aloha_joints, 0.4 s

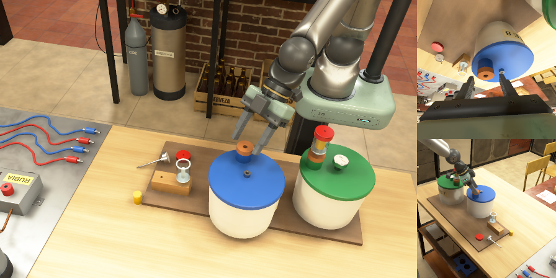R joints 0 17 -29 113 4 19 9, 544 -257 203, 44 -34 -83, 61 80 0, 57. Torso joints 454. Base. Camera 1199 -260 803, -73 -10 -68, -18 98 6
[-0.006, 0.298, -0.500, 1.967, 0.071, 0.330, 0.159, 0.51, 0.454, 0.000, 0.000, 0.000]

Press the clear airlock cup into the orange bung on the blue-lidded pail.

[0.323, 0.289, -0.311, 1.907, 0.397, 0.362, -0.407, 0.51, 0.454, 0.000, 0.000, 0.000]
